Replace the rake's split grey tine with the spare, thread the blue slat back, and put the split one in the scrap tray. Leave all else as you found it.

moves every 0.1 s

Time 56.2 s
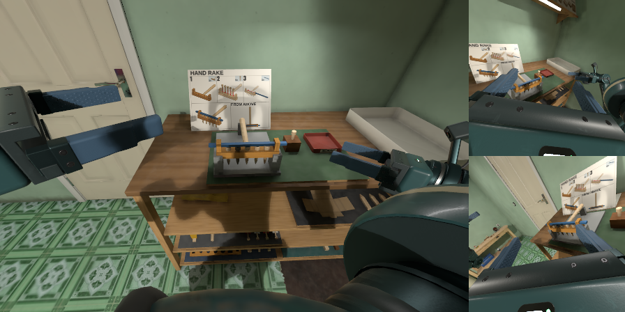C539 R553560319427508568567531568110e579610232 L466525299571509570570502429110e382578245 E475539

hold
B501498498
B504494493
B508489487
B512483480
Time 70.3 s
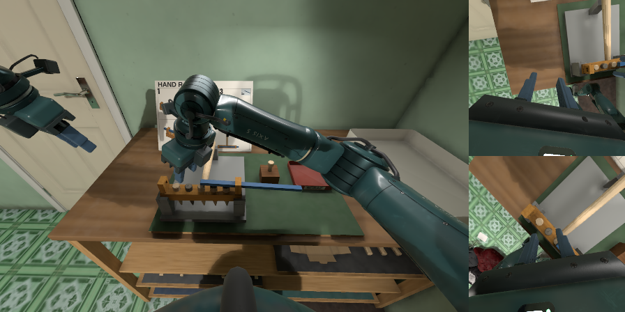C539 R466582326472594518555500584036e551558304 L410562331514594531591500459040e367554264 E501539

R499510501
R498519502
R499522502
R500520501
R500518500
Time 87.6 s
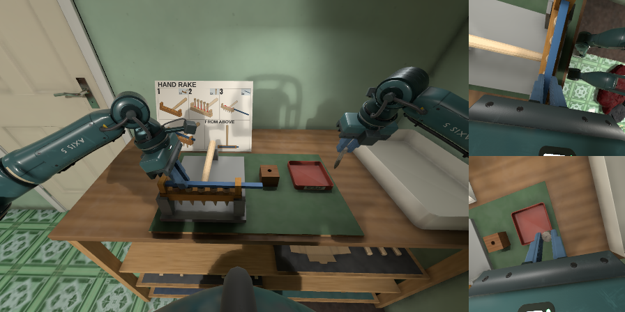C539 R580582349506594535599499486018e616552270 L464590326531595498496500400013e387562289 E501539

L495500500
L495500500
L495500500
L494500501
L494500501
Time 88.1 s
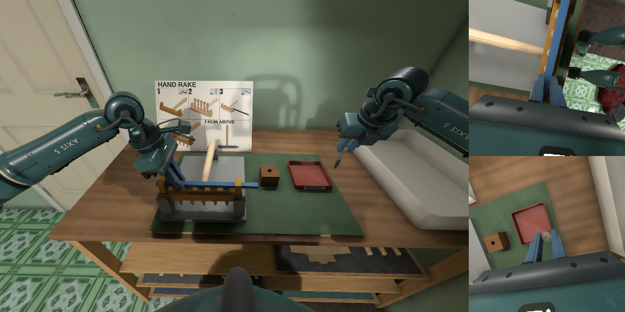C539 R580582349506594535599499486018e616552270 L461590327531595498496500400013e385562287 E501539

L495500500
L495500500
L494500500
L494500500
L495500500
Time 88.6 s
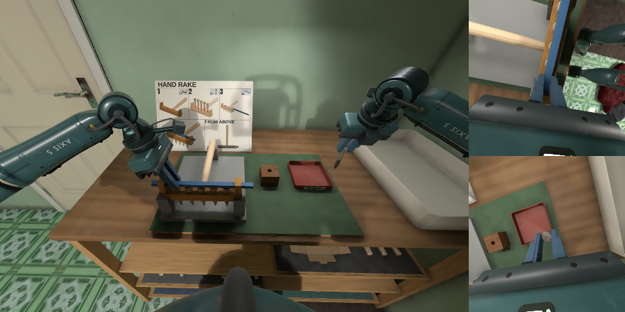C539 R580582349506594535599499486018e616552270 L458590327531595498496500400013e384562286 E501539

L495500500
hold
hold
hold
L500500500500500500523
hold
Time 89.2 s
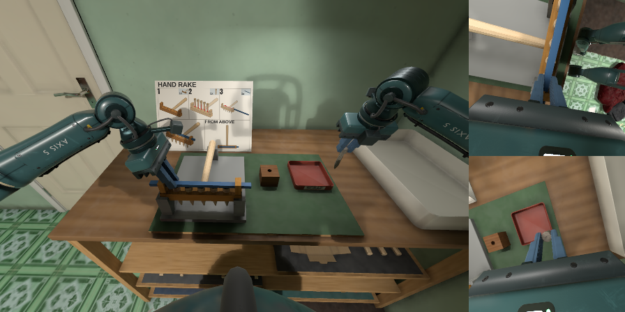C539 R580582349506594535599499486018e616552270 L457590327531595498496500400016e383562285 E501539

hold
hold
hold
hold
R496502504503500500500 L500495500
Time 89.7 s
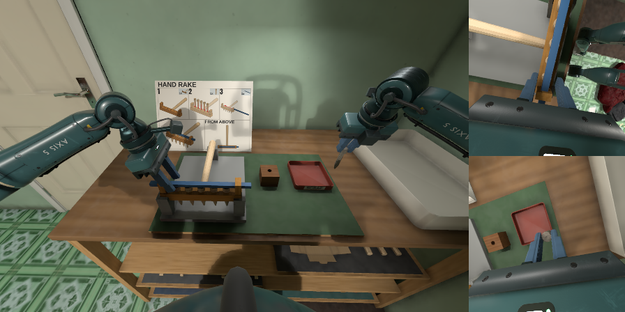C539 R580582349506593535599499486018e616552270 L457590327531595498496500400036e383562285 E501539

R488506511507499499500 L500485500
R482511517511499499500 L500476499
R478513521514499499500 L499471496
R478515521516499499500 L498470488
R481518519516499499500 L497471478
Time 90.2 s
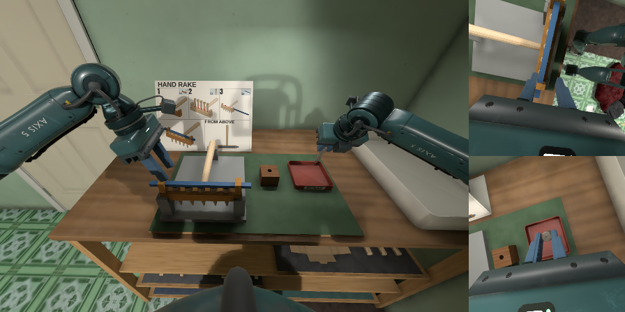C539 R570589359507582556599500487018e614557272 L456576323531595498496500400036e383557286 E501539

R486518514514499499500 L496474472
R492517508512499499500e501507496 L495478471
R497513504508499499500e503505494 L496482475
L497487483
L498493490
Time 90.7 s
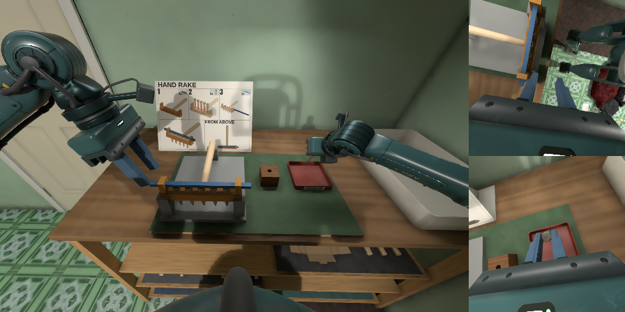C539 R567596363508573568599499489018e614562271 L454566310531595499496500400036e378552283 E501539

R500500500500500500500
L500500499
hold
hold
R501509500500500500509
R501518499499500500500
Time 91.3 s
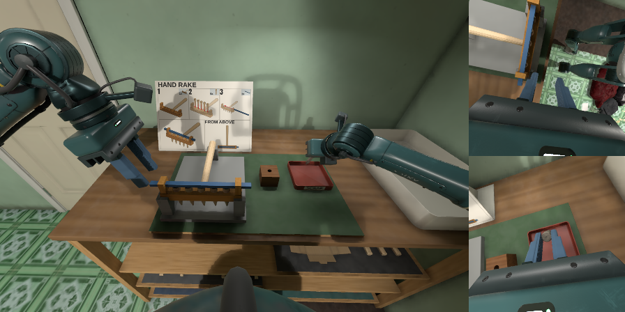C539 R567599363508573568599499489019e614563271 L454566309531595498496500400036e378552282 E501539

R500520492495500501500
R499518485491500501500
R499517482488500501500
R499521483486500501509
R499524486485500501500 L501500501
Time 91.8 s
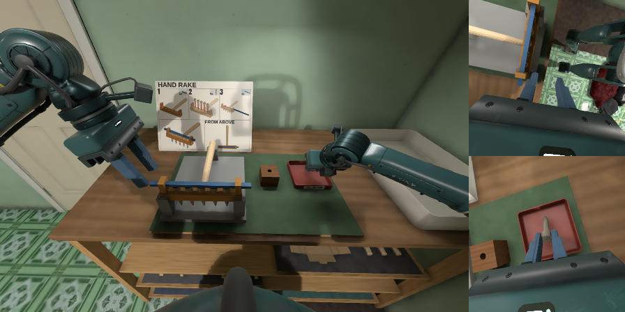C539 R566609355506585552599500489019e614564270 L454566309531595498496500400036e378552282 E501539

R499522488486500501500
R499520491487500501500
R500518494489500501500
R500510497494500500500
R500503498
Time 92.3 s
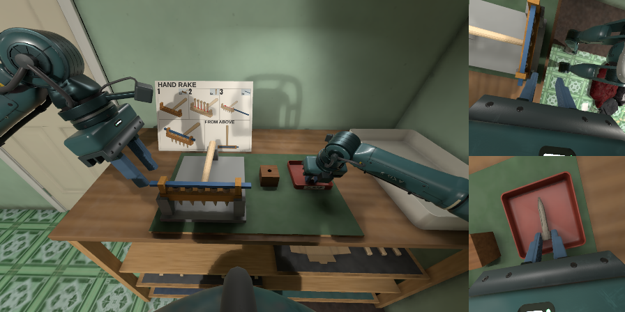C539 R566618351505593536599499489019e611566273 L454566309531595498496500400036e378552282 E501539

hold
R500500500
hold
hold
R500500500500500501517
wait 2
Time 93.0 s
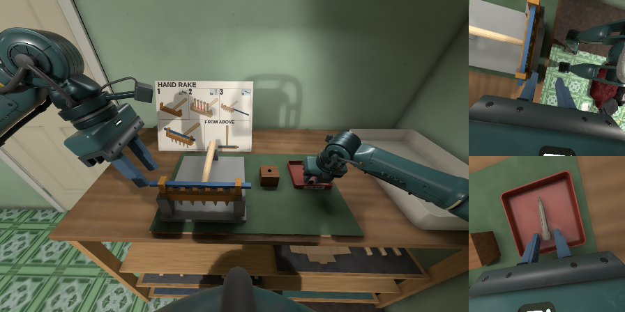C539 R566618351504593536599500489034e611566273 L454566310531595498496500400036e378552282 E501539

hold
R500494500
R500483500
R500472499
R500467497
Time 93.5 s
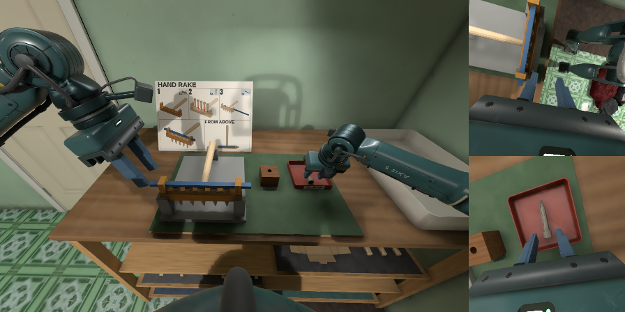C539 R566611351504593536599500489036e612564273 L454566309531595498496500400036e378552282 E501539

R500465490
R499463482
R498464476
R498467474e508485493
R498473478e507486494
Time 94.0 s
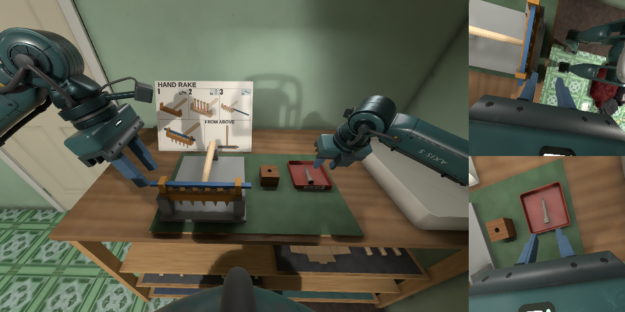C539 R565591341504593537599500489036e616556270 L454566310531595498496500400036e378552282 E501539

R499481484
R500489490
hold
hold
hold
